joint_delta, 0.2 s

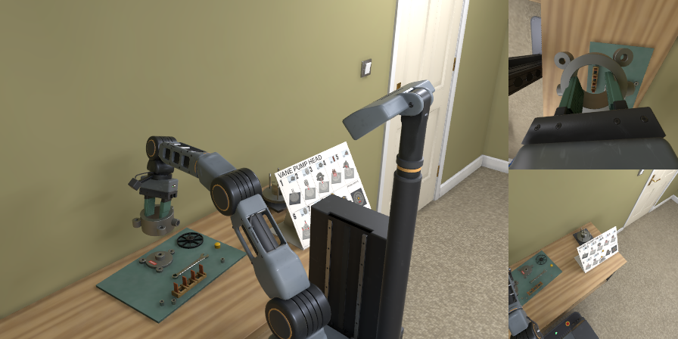R joints 95 37 59 17 93 61, 63 -531 341, 30 12 -95, 40 -92 1, 37. Torso joints 572. Base. Camera 774 585 1097, -64 -64 -43, -70 71 -2

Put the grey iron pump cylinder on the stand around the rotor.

R499491487490540444523 B500500500
